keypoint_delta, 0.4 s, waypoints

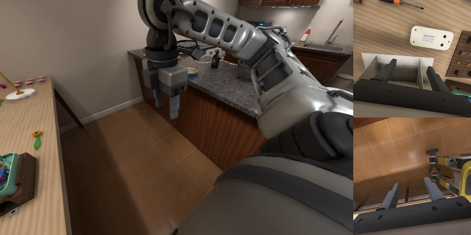R -29 204 266, 0 100 0, 64 0 -77, 60. L -573 328 -252, 0 100 0, -68 0 74, 76. Base. Head -40 42. Camera 549, 0 67 74, 100 0 0

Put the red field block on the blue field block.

R501500500501500499500500499 L500499499500500500500501500 B381500497 E500500
